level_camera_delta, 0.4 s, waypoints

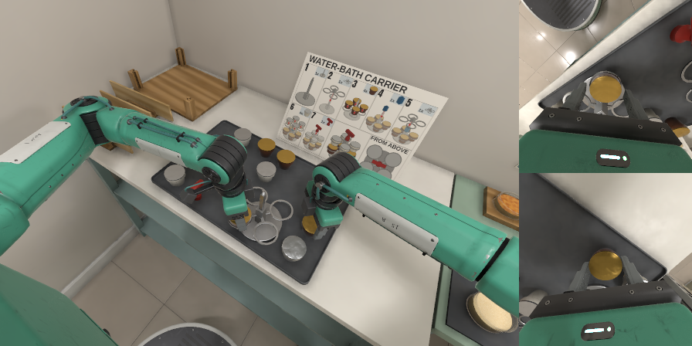R 175 581 309, 1 100 0, 19 0 -98, 58. L -19 557 322, 14 99 3, -20 0 98, 71. Base. Camera 628, 4 77 63, 100 -6 0

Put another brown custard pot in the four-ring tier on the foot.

R500499500500500500495 L493464575498457504505 B500500500
